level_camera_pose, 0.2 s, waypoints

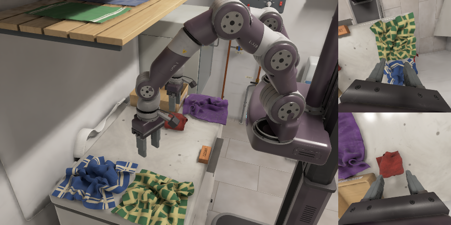R 42 682 1121, 0 100 0, -34 0 -94, 60. L -52 583 690, 0 100 0, -64 0 -77, 50. Base. Camera 812, 1 54 84, 100 -2 0
R510671530500600500466500406060 L487646423500600500436500423050 B500500500

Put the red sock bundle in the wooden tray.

R509672527502600505466506406056
